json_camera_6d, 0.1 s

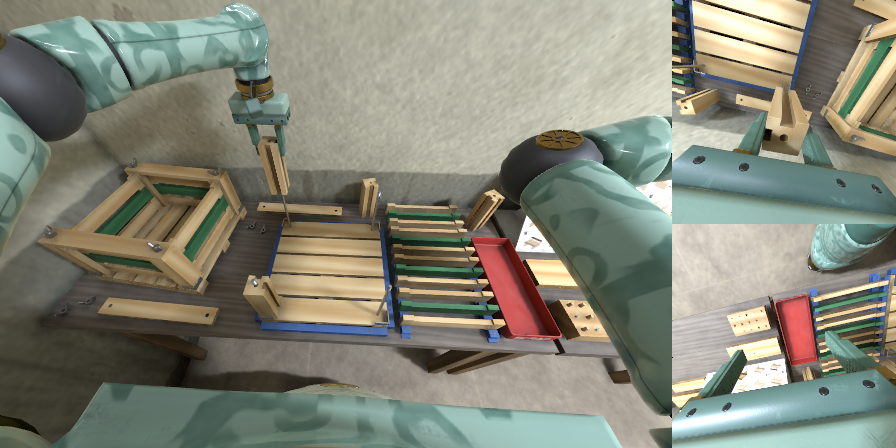R 527 57 330, 0 64 77, -100 -4 3, 110. L -157 -180 541, -1 63 78, -100 -4 2, 44. Base. Camera 1439, 0 -64 -77
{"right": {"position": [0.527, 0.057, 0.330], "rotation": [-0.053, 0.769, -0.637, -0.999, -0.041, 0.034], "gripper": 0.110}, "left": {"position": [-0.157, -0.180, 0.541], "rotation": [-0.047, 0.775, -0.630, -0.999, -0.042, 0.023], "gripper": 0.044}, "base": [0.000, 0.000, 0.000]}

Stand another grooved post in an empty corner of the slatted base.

{"right": {"position": [0.528, 0.057, 0.330], "rotation": [-0.053, 0.769, -0.637, -0.999, -0.041, 0.034], "gripper": 0.110}, "left": {"position": [-0.157, -0.175, 0.546], "rotation": [-0.047, 0.775, -0.631, -0.999, -0.041, 0.023], "gripper": 0.034}, "base": [0.000, 0.000, 0.000]}
